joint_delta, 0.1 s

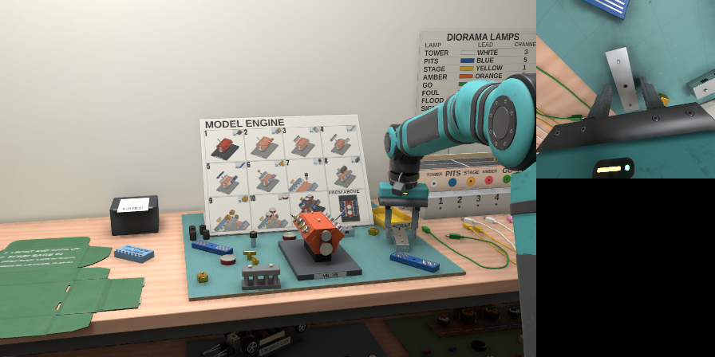R joints -12 15 92 0 72 12, 782 155 35, 0 0 -100, 0 100 0, 48. Camera -433 289 473, 96 15 -24, 15 -99 -1

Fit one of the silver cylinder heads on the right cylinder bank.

R500502508500490500500
